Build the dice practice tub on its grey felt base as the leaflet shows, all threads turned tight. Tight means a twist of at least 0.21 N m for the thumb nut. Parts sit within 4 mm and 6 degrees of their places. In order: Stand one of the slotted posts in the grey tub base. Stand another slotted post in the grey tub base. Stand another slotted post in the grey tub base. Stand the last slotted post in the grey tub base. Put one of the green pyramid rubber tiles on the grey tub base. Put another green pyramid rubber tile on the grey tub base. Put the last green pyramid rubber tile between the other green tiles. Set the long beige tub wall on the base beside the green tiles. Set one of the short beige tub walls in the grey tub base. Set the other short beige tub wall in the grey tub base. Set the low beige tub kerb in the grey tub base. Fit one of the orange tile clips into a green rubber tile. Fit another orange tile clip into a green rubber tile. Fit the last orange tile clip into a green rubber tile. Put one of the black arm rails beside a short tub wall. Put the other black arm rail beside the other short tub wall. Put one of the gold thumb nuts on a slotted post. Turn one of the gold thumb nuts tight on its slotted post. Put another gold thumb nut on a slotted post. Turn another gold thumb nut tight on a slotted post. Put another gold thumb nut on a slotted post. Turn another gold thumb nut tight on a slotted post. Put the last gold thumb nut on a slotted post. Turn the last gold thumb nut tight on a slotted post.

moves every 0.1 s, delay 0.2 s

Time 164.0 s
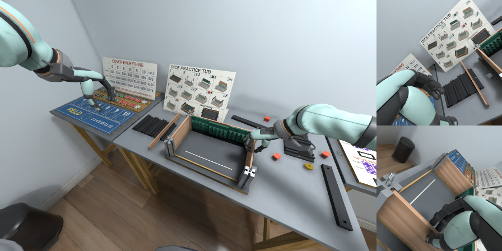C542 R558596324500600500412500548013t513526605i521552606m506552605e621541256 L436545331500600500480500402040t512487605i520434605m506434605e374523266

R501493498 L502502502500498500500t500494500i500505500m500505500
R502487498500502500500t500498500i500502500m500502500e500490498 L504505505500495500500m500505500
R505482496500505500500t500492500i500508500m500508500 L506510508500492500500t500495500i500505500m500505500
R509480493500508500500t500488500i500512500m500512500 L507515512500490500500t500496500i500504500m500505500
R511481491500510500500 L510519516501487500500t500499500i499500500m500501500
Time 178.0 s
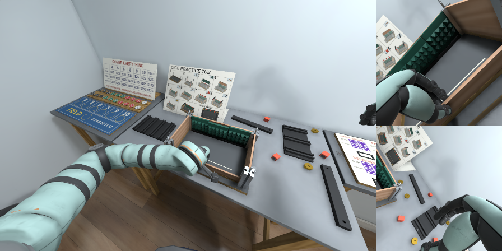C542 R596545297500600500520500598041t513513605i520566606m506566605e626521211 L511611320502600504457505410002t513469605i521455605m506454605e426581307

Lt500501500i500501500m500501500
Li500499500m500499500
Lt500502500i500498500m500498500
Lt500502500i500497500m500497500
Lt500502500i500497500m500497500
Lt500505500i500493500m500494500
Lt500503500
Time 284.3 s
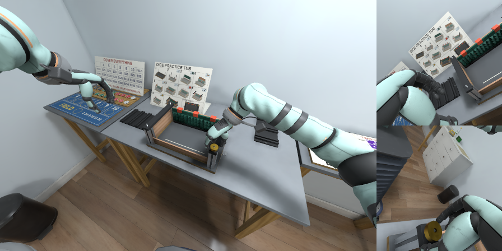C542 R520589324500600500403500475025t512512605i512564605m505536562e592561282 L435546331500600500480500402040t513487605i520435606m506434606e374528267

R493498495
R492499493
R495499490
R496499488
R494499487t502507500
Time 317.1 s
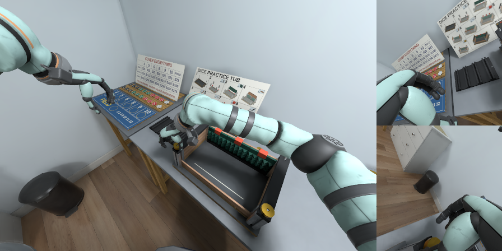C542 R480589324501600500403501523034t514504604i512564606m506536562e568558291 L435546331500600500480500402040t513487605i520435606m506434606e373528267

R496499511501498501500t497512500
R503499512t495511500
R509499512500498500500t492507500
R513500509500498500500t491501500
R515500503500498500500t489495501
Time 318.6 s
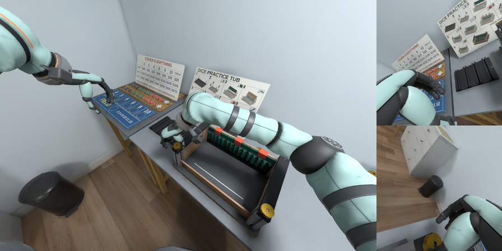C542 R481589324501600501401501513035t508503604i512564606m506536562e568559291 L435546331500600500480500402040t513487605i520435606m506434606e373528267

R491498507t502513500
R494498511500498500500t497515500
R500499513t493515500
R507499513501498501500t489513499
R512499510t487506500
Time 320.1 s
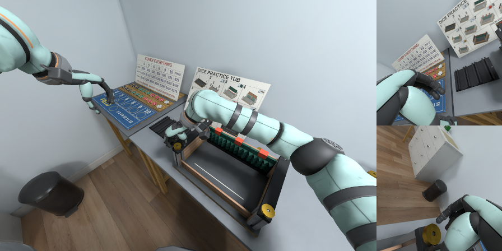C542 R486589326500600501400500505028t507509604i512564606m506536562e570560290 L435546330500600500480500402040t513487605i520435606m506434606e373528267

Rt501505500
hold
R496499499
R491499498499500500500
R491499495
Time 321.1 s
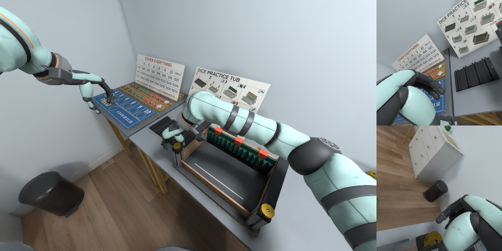C542 R482590324501600500400501505031t511507605i512564606m506536562e567560291 L435546331500600500480500402040t513487605i520435606m506434606e373528267

R488499508t497512499
R493499513t496509499
R501499515t495504499
R508499514t496500500
R513498508501500500500t499495501
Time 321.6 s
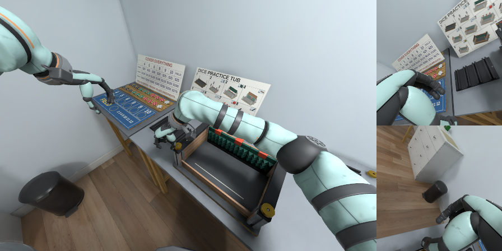C542 R476590327501600499400501505017t514521604i512564606m506536562e560559292 L435546331500600500480500402040t513487605i520435606m506434606e374529268

R515498502t500493501
R514498496t501492501
R512499491t502491501
R509499488t504491501
R505499486t507493501
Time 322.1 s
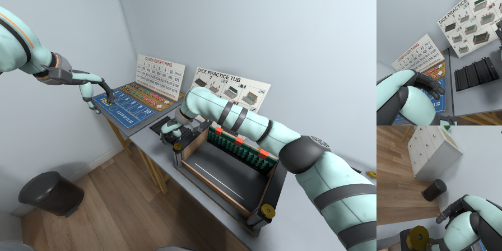C542 R482590330501600500400501505019t509519604i512564606m506536562e565560291 L435546330500600500480500402040t513487605i520435606m506434606e374528267

R500498486t508497501
R496498486t507500500
R493498489t505503500
R490499492t503505500
R488499497t501506500
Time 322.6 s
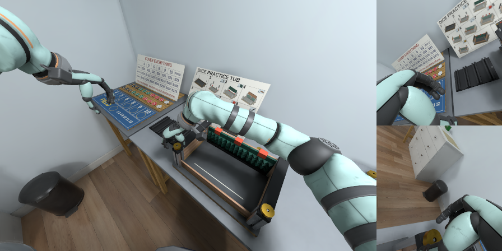C542 R482590324501600500400501505029t515508605i512564606m506536562e567560291 L435546331500600500480500402040t513487605i520435606m506434606e373528267

R487499502t499506499
R489499507t497505499
R493499512t495505499
R501499515t493503500
R508499515t492500500
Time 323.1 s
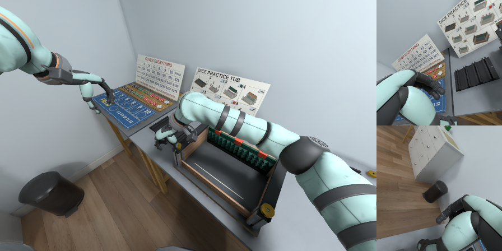C542 R476590325501600500400501505023t519515604i512564606m506536562e560559292 L435546331500600500480500402040t513487605i520435606m506434606e374529268

R514499510t492497500
R517499504t494494501
R517499497t496492501
R514499491t499490501
R509499489t502490501
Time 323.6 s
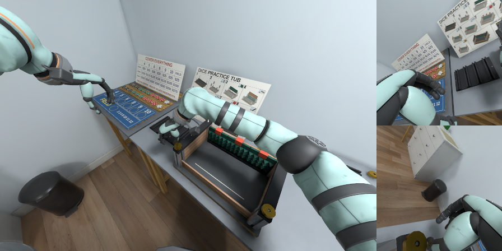C542 R480590330501600500400501505016t510522603i512564606m506536562e562559291 L435546331500600500480500402040t513487605i520435606m506434606e374529267

R505499487t505491501
R501499486t508494501
R498498487t509498501
R493498489t508503501
R490498491t506505500
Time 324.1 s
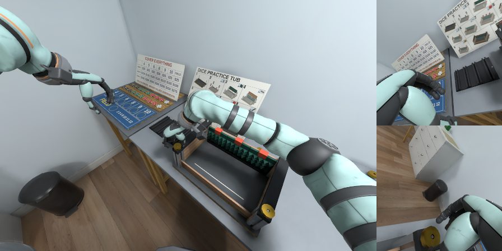C542 R483590326501600500400501505030t507508604i512564606m506536562e567560290 L435546330500600500480500402040t513487605i520435606m506434606e373528267

R488499496t503507500
R487499502t501508500
R489499508t498508500
R493499512t496506499
R501499515
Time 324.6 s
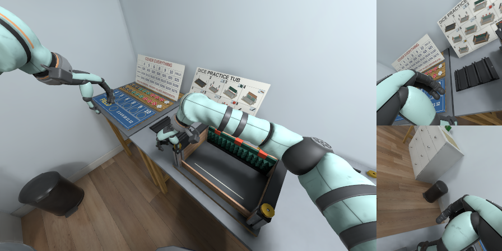C542 R477590323501600500400501505027t518511605i512564606m506536562e563560291 L435546331500600500480500402040t513487605i520435606m506434606e374529267

R508499515t492501499
R514499511t492497500
R517499504t493494501
R517499497t496491501
R514499491t499491501
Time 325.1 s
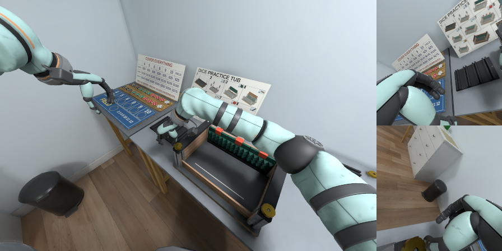C542 R479590330501600500400501505015t512522603i512564606m506536562e562559291 L435546331500600500480500402040t513487605i520435606m506434606e374529267

R510499488t501489502
R507499487t505487502
R510498490t508488502
R512498494t511494501
R508498497t506500500
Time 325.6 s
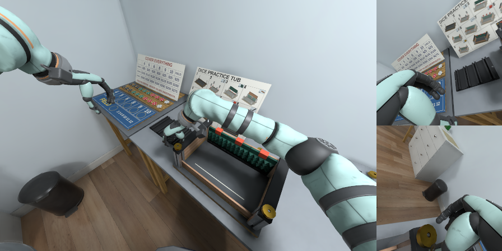C542 R484590327501600500400501505024t504514604i512564606m506536562e567560290 L435546330500600500480500402040t513487605i520435606m506434606e374528267

Rt502504500
Rt500505500
Rt499504500
R501498498500501500500
R501497498500507500500
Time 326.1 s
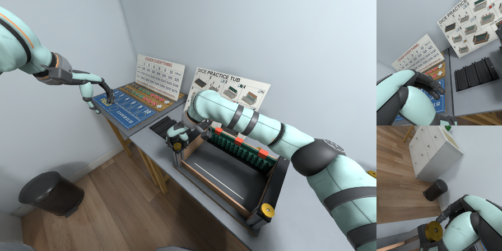C542 R486590326501600500400501505026t513512605i512564606m506536562e570561290 L435546331500600500480500402040t513487605i520435606m506434606e374528267

R501496499500512501500t500501500
R501496499500509501500
hold
hold
Rt500503500i501496500
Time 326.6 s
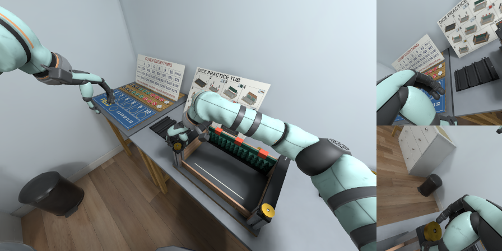C542 R486589326500600500401500517024t513514605i512564606m506536562e572560290 L435546331500600500480500402040t513487605i520435606m506434606e374528267

Rt500505500i501494500
Rt500505500
Rt500505500i500494500
Rt500505500i500494500
Rt500506500i500499500
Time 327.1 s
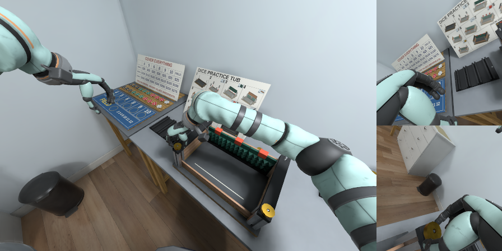C542 R486589326500600500401500517016t513519605i513559606m506536562e572560290 L435546331500600500480500402040t513487605i520435606m506434606e374528267

Rt500512497i501487496
Rt502524492i504476491m500500498
R501499499500502500500t504533485i506467484m500500497
R502498499500508500500t503532486
R503498499500515500500t503532486i503467484m500500497
R504498499501519499500i505467484m500500497
R504498499501518499500
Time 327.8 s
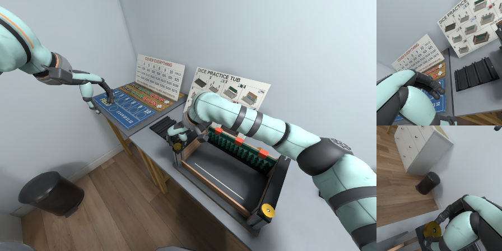C542 R486589326500600499403500522012t513522604i513557605m506536559e573559290 L435546331500600500480500402040t513487605i520435606m506434606e374528267

R503498500500512500500
Rt509531486m500500497
hold
hold
R503498500500509500500t510531486m500501498
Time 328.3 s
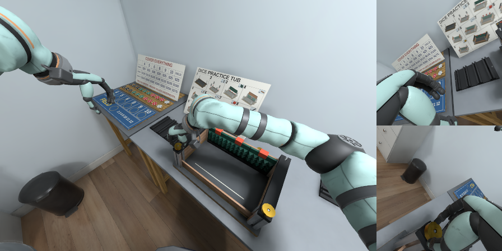C542 R487589326500600500411500545011t508523604i515557606m506536556e576557290 L435546331500600500480500402040t513487605i520435606m506434606e374529268

R504499499500516500500
R504498499501511499500
R503498500501504499500
Rt510531486
hold
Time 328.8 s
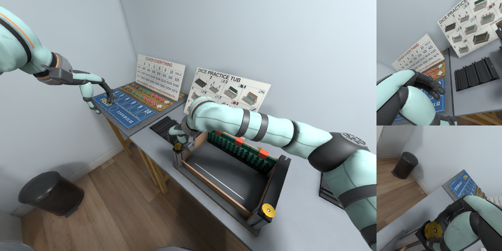C542 R487589326500600500418500557012t509523604i515558606m506537553e576555290 L435546331500600500480500402040t513487605i520435606m506434606e374529267

R503498499500502500500
R503498499500509500500t511531486
R503499499500515499500
R503498499500511499500
R503498499500505500500
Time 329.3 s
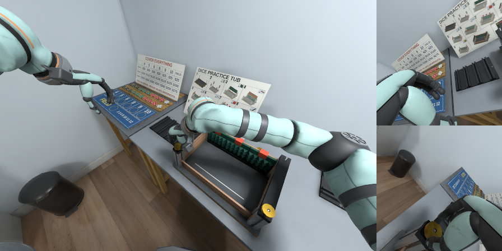C542 R487589326500600500421500562012t510523604i515557606m506538553e576555290 L435546331500600500480500402040t513487605i520435606m506434606e374529267

hold
hold
R503499498500509499500
R503499498500517499500
R503498498500520499500
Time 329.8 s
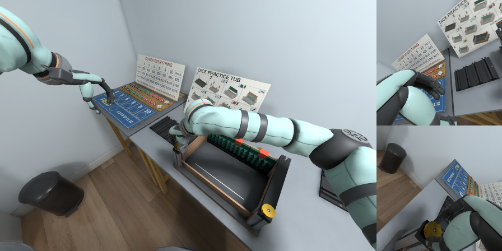C542 R487589326500600500428500569012t511523604i515557606m506538553e575553290 L435546330500600500480500402040t513487605i520435606m506434606e374529267

R503498498500519500500t511531486
R503499498500512500500
hold
hold
R503498497500509499500t512531486i504467484
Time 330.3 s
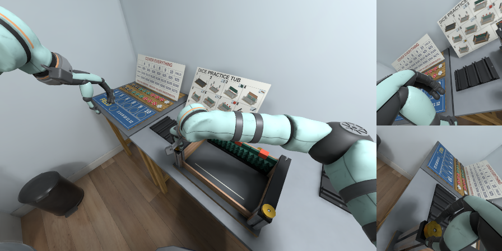C542 R487589326500600500450500587012t511523604i515558606m506538553e573549291 L435546330500600500480500402040t513487605i520435606m506434606e374528267

R503498497500516499500
R502499497500512500500
hold
hold
R503498498500502499500
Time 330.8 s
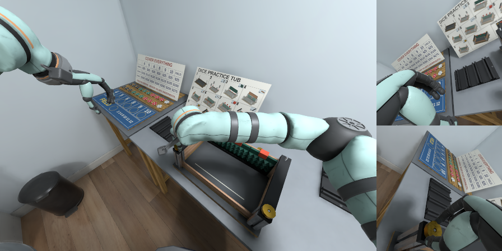C542 R487589326500600500464500593012t512523604i514558606m506538553e570546291 L436546330500600500480500402040t513487605i520435606m506434606e374528267

Rt512531486
hold
R503499497500502500500
R503499497500509500500
R503498497499517500500
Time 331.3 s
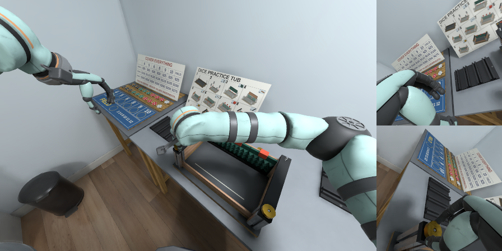C542 R487589326500600500464500593012t512523604i514558606m506538553e570546291 L435546330500600500480500402040t513487605i520435606m506434606e374528267

R502499497499520499500
R502499497500520499500
R502498497500513500500
R502498496500505500500t514531485
hold
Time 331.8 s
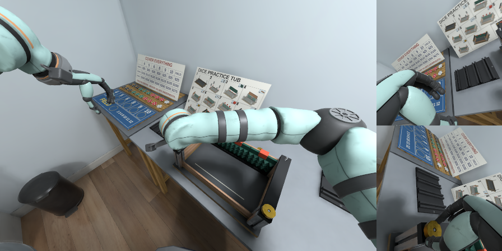C542 R487589326500600500492500600011t512524604i512558605m506538553e564541292 L435546330500600500480500402040t513487605i520435606m506434606e374528267

hold
R497498497500509500500t510529486i507468485
R497498497500516500500e485493500
R498498497500512500500
R496498497t503530486i506467484
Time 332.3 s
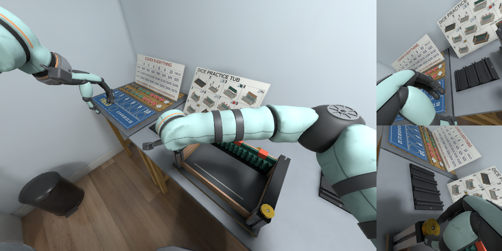C542 R487590326501600500504500600011t513524604i512557605m506538553e560539292 L435546331500600500480500402040t513487605i520435606m506434606e373528267

hold
hold
R499498499500500500500
hold
Rt508528487i506470485
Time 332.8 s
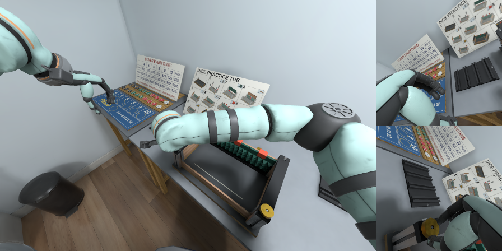C542 R487590326501600501509499600008t510526603i513556605m506538553e559538292 L435546331500600500480500402040t513487605i520435606m506434606e373528267

hold
Rt508524490i505474488
Rt503511497i502488497
Rt500499500i501500500
Ri501501500
R498499498t500499500i500501500
Rt501499500i501501500
Rt501496500i500503500
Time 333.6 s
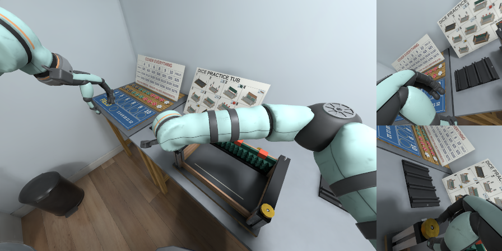C542 R488590326501600501509499600012t508524603i513558605m506538553e560538292 L435546331500600500480500402040t513487605i520435606m506434606e373529267

Rt504488500i501509499m500499504
Rt504487500i500510499m500500505
Rt503492501i500506500m500501506
R501498498i500501501m500500505
R500493498t501501501m499500504
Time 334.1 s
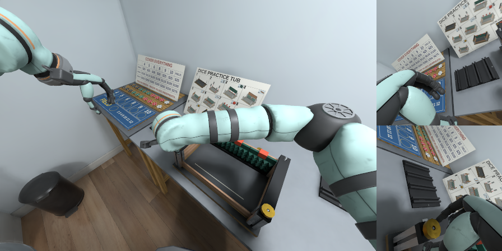C542 R487590326500600501509499600027t512513604i513567605m506537556e560539292 L435546331500600500480500402040t513487605i520435606m506434606e374529267

R499487498i500498500m499499503
R505483499499503500500
R514481501499505500500t500499500i500500499
R523485503500507500500i500501500m500500501
R528490504500509500500
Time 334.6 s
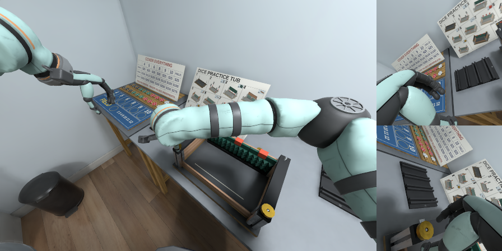C542 R489585326500600500511500599026t513513605i513566605m505537562e560535292 L435546331500600500480500402040t513487605i520435606m506434606e374529267

R530494505500510500500
R530497505500510500500
R530499504500510500500
R531500504500510499500
R535501506500511499500
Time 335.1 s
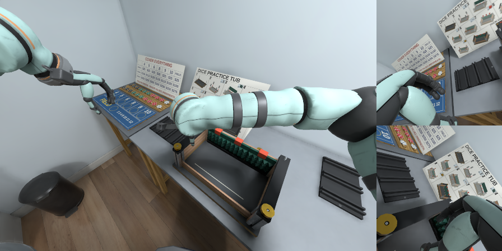C542 R506581329500600500530500595028t513511605i513567605m505537562e571529289 L435546331500600500480500402040t513487605i520435606m506434606e374529267

R540502507500513500500e523502494
R545503507500515500500e524503493
R549503508500517499500e524499491
R551502508500517499500e524500490
R551502508500517500500
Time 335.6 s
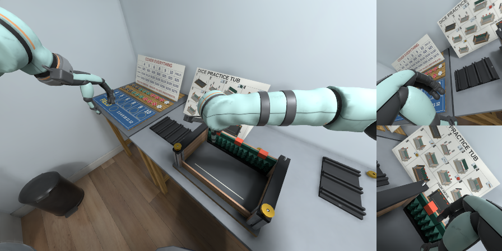C542 R528583334500600500554500584028t513511605i513567605m505537562e584528285 L435546331500600500479500402040t513487605i520435606m506434606e373529267

R550503509500517500500
R550503509500517499500
R548503508500516499500
R545504507500515500500
R542506507501514500500
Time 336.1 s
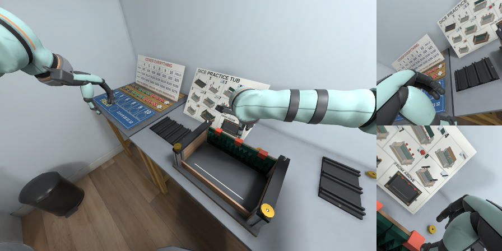C542 R554585338500600499576500565028t513511605i513567605m505537562e594529280 L435546331500600500480500402040t513487605i520435606m506434606e373529267

R540510507501513499500
R537517506500512499500
R532524504500510500500
R522532502500507500500
R512537501501504499500
